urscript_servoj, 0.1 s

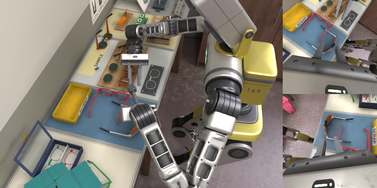R joints 51 27 -49 110 -91 80 -41, 374 24 118, -14 70 -70, 96 28 9, 26. L joints 16 54 6 136 -86 91 -20, 339 193 164, 26 -62 -74, -94 -34 -4, 36. Torso joints 342. Base. Camera 202 827 1040, 11 -63 -77, -98 -18 1
servoj([0.8981, 0.4753, -0.8526, 1.9193, -1.5940, 1.4020, -0.7125]) # right
rq_move(194) # right
servoj([0.2819, 0.9346, 0.1071, 2.3723, -1.5015, 1.5967, -0.3545]) # left
rq_move(171) # left
set_torso([0.342])
set_base([0.000, 0.000, 0.0000])

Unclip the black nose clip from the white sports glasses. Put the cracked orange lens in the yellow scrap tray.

servoj([0.9513, 0.3747, -0.9491, 1.9091, -1.6681, 1.4358, -0.6104]) # right
servoj([0.3270, 0.9169, -0.0399, 2.3159, -1.5183, 1.6369, -0.5005]) # left
set_base([0.000, 0.000, 0.0002])
